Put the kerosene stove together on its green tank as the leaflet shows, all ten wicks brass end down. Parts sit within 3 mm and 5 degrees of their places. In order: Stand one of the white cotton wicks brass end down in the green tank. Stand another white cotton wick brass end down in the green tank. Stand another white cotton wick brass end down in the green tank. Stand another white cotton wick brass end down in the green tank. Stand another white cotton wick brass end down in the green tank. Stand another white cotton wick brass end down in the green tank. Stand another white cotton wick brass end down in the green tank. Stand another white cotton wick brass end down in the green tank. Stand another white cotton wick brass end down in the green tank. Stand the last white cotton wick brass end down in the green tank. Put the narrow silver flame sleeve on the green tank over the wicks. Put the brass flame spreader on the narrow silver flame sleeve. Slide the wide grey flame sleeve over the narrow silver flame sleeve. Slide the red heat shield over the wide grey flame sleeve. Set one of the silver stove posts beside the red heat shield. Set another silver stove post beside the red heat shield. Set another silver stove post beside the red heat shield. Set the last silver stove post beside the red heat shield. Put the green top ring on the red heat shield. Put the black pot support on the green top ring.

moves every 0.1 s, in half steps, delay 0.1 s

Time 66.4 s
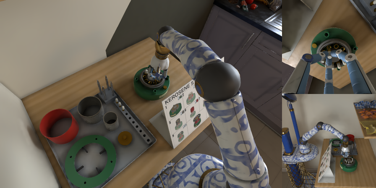C557 R530658376499600500425499567007t500490646i512506646m491505646e550571302

R503512500501500502500
R500512500
R500510500i490494495m509495495
R500510500
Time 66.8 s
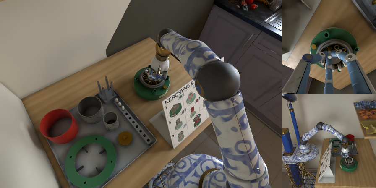C557 R530661377498600500425498567007t500490646i512506646m491505646e550571302

R500510500t500506497i491495495m508496496
R500512500
R500512500
R502510499
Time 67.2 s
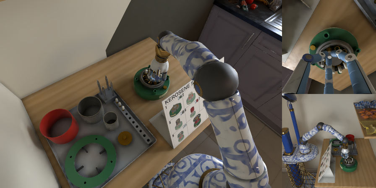C557 R530664377498600500425498567007t500490646i512506646m491505646e550572303

R502510499i492495496
R500510500t500505497
R500510500
R500510500
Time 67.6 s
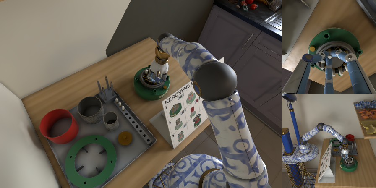C557 R530666377498600500425498567007t500489646i512506646m491505646e550573304

R500508500t500507497i491495495m509496495e493506501
Ri490494494
Ri489494494m510495494
hold
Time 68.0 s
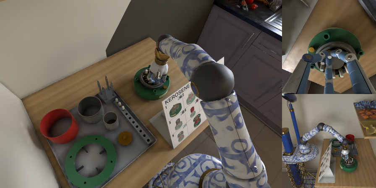C557 R530667377498600500425498566007t500490646i512506646m491505646e549573304

Rt500506497i491495495m508496495
Rt500503499i496498499m503498499
R500498500t500499500i501500500m500501500
Ri501500500m499501500
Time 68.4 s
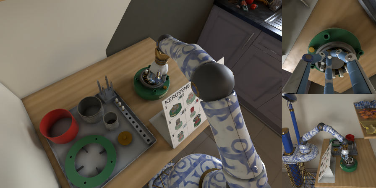C557 R530667377498600500425498566008t500489646i512507647m490505647e549573304

R500496500t500498500i501501500m499501500
R500482500t500498500i502501500m498501500
R500466500t500496500i503502500m497502500
R496452495t500496500m496502500
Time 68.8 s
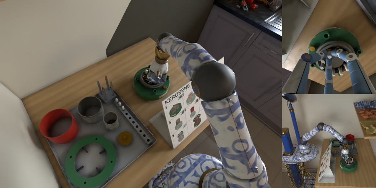C557 R530663377498600501425498567014t500486647i515508647m488507646e549572303

R487446490i501501500
R463460473499498498500t500498500
R439480451m499501500
R423502438499498498500t500499500
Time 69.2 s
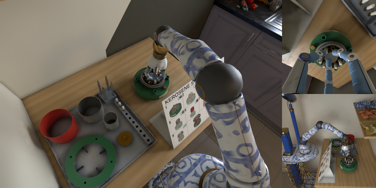C557 R523655371498600500425499566019t500483646i516509647m485508647e548568297

R418516435500496500500
R416524436500496500500
R419524436
R418524435499498498500e458506467
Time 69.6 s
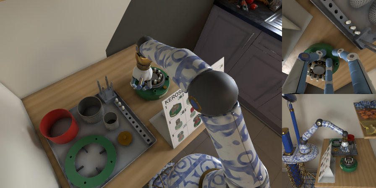C557 R505659356499600500424499564020t500482646i516509647m485509646e541567290

R418526435e457512468
R426534441500498500500
R438544450500498500500
R460546468500498500500
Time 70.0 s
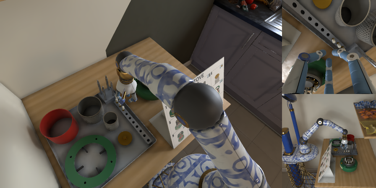C557 R489667343500600500423500563020t500482646i516509647m485509646e532570284

R482544486
R498528497
hold
hold
